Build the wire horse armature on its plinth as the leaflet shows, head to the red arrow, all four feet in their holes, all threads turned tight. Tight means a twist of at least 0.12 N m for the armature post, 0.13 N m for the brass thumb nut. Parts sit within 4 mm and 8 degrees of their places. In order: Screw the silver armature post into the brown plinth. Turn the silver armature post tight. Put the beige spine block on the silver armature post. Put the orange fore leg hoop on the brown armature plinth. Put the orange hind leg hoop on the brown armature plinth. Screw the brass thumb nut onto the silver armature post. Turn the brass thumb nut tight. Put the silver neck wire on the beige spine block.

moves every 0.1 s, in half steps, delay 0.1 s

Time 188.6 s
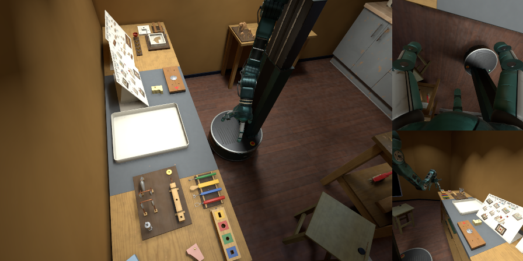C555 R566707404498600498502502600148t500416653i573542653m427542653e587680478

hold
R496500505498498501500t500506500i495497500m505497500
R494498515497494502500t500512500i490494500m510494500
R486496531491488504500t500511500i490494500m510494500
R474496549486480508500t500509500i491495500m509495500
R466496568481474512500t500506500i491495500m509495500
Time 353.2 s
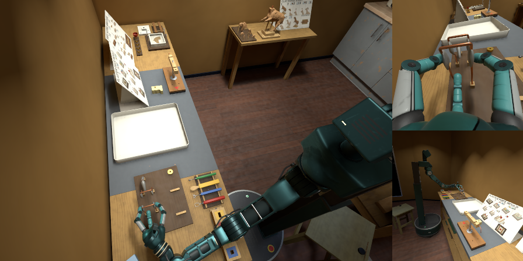C555 R461734304465522591576563514053t500462652i536521652m479512649e552722286

Rt500510498i483496497m498501501
Rt500507499i487498498m494504502
R502504499t500505499i490498498m492505502
R502508499503500500500i491498499m493504502
R500512497504500502500i491498498
R501514494504500502500t500509498i487496497m502499500
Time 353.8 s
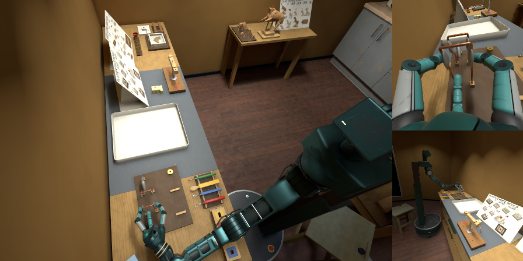C555 R461735304465522591576563514058t500461653i536521653m474515650e552722286

R502512496504500502500t500512497i483494496m507496498
R502508499t500510498i486495497m506497498
Rt500503499i496498499m499500500
Rt500499500i501500500m494503501
Rt500498500i501501500m493504502
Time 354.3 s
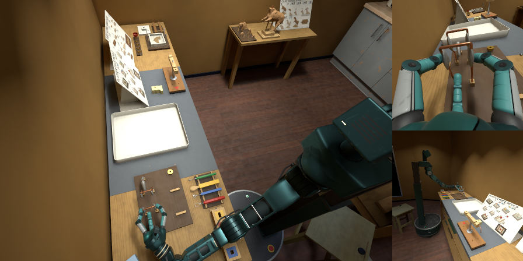C555 R461738304465519592575564516054t500461653i536521653m478513649e551721285

Rt500498500i502501500m495503501
Rt500497500i502501500m496502501
Rt500494500i505503500m493504501
Rt500494500i506503500m489506501
hold
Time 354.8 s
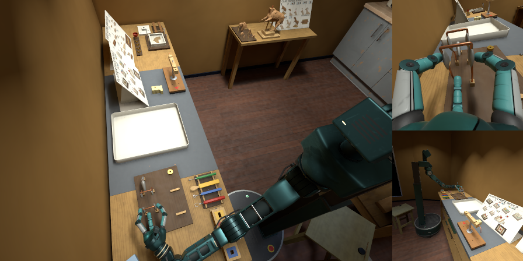C555 R461738304465519592575564516067t500456653i540523653m469518652e551721285

Ri501500500
Ri498499500m497502500
hold
hold
R501498492m498501501
R507494482
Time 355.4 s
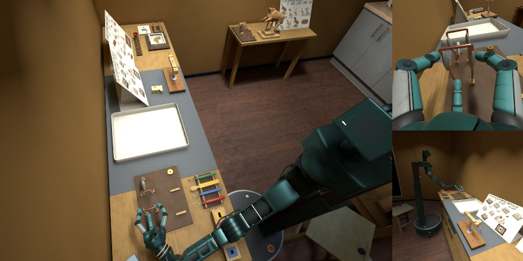C555 R461738304465519592575564516078t500452653i542524653m460523652e551721285

R512490469m499501500
R517486462497502502500
R513478468485504506500
R508472481470508513500
R502464503448516521500
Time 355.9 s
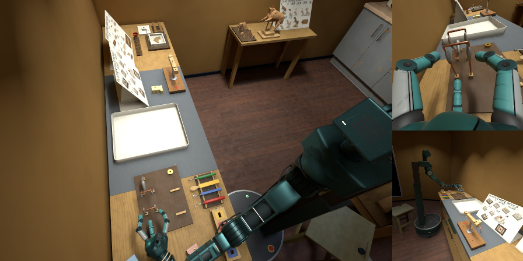C555 R464735296465523591574566512079t500452653i541524653m458524652e552719281

R499458518430522527500
R496454528423530530500
R494452532422538529500
R494454529425542524500
R496460528433540518500
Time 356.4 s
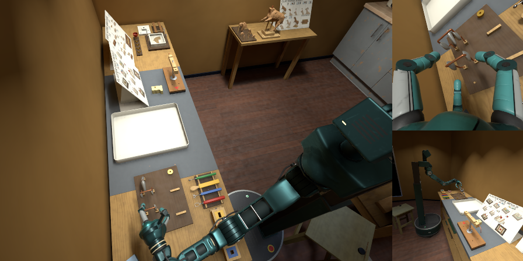C555 R464725300473567569551571451079t500452653i541524653m458524652e545713283

R497470520451532512500
R498480514468522507500
R499490506484510502500
hold
hold
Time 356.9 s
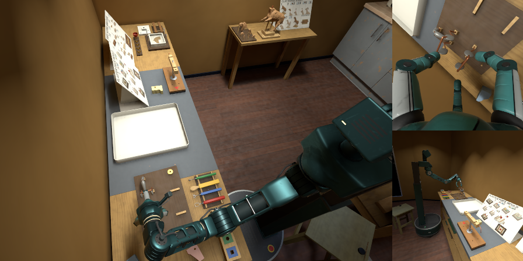C555 R464718304479588542527546416079t500452653i541524653m458524652e536704287

hold
hold
hold
hold
R498508504
R496520511t500501500i499499500m502499500
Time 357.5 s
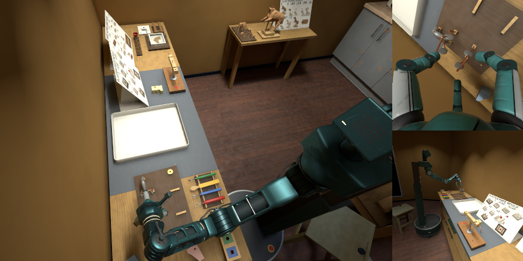C555 R464718304479588542527546416079t500452653i541524653m458524652e536704287

R493530518t500504499i495497499m505497499
R490536520t500501500i499499500m502499500
R490536517
R492528513t500499500
R496518508
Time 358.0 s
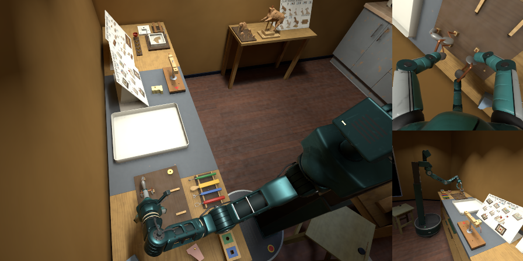C555 R461727308480588542527546416075t500454653i540523653m461523652e536707290

R499510506
R500504503
hold
R500500500
Rt500503500i497499500m502499500
Rt500505500i496497500m504498500
hold
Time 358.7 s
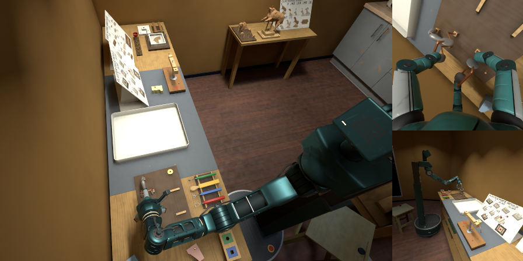C555 R461729309479588542527546416073t500455652i539522653m461522652e537708291

Rt500505500i495497500m504498500
Rt500505500i499500500m504498500
Rt500503499i495497499m504498499
Rt500506498i489494497m510494497
Rt500510497i483490495m516491495
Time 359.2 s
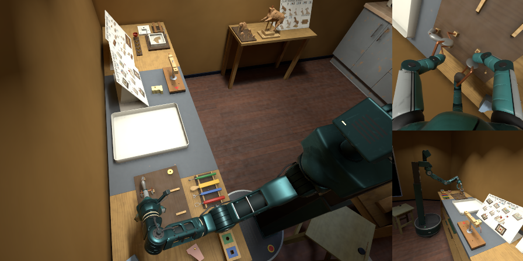C555 R461729309479588542527547416064t500462652i536521653m464521652e537708291

Ri482490494m517490495
Ri483490495
Ri484491495m516491496
R500498500500502500500t500492503i497498500m503498500
Rt500491503
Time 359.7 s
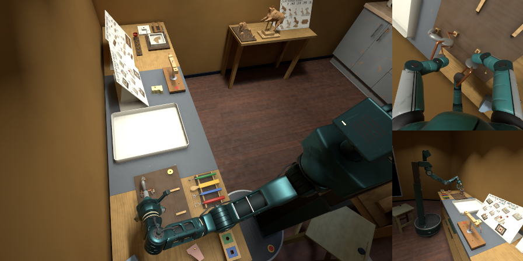C555 R461729309479588542527547416056t500471649i535520652m465520652e537708291

R500500500500500500500i496498500m504498500
Ri495497500m505497500
Rm506496500
R500496500i494496499
R500490500i493496499m507496499
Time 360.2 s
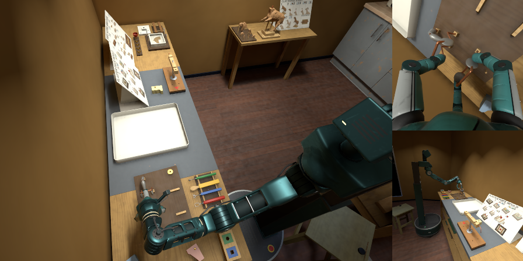C555 R461729309479588542527547416063t500463652i536521653m464520653e536707291

R502478499i492495498m508495498
R502470499i491495498
R500468497m509495498
R500468497i490494498m509495498
R502476499m510494498
